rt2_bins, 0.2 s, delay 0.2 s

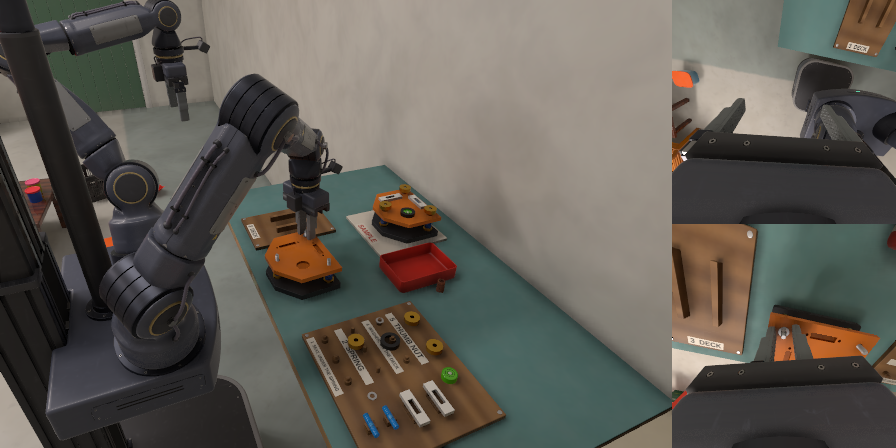R 416 27 62, 0 0 -100, 36 -93 0, 23. L 203 382 276, 0 0 -100, 10 -100 0, 110. Base. Camera 107 -821 663, 35 77 -54, 91 -40 2

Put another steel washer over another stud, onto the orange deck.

0 126 110 142 129 128 128 195 128 128 128 128 128 128 0 128 128 128
